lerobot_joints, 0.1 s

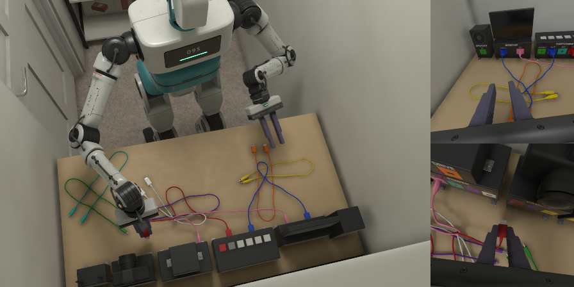R joints 55 42 -37 80 52 -95 21, 604 -360 894, 29 -1 -96, -4 -100 0, 19. L joints 17 35 -36 142 -6 -91 52, 487 203 949, 86 7 -50, 8 -100 1, 28. Torso joints 342. Base. Camera 861 -283 2255, -32 19 -93, 39 92 5
{"right_j1.pos": 55.3, "right_j2.pos": 41.9, "right_j3.pos": -36.7, "right_j4.pos": 80.3, "right_j5.pos": 51.9, "right_j6.pos": -94.8, "right_j7.pos": 21.1, "right_grip.pos": 15, "left_j1.pos": 17.1, "left_j2.pos": 35.4, "left_j3.pos": -36.1, "left_j4.pos": 141.6, "left_j5.pos": -5.8, "left_j6.pos": -91.4, "left_j7.pos": 51.5, "left_grip.pos": 22, "t1.pos": 342.4, "forward.pos": 0.0, "left.pos": 0.0, "turn_left.pos": 0.0}

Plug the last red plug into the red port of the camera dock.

{"right_j1.pos": 56.1, "right_j2.pos": 40.0, "right_j3.pos": -37.1, "right_j4.pos": 73.4, "right_j5.pos": 48.5, "right_j6.pos": -92.1, "right_j7.pos": 23.8, "right_grip.pos": 0, "left_j1.pos": 17.1, "left_j2.pos": 35.4, "left_j3.pos": -36.1, "left_j4.pos": 141.6, "left_j5.pos": -5.8, "left_j6.pos": -91.4, "left_j7.pos": 51.5, "left_grip.pos": 22, "t1.pos": 342.4, "forward.pos": 0.0, "left.pos": 0.0, "turn_left.pos": 0.0}
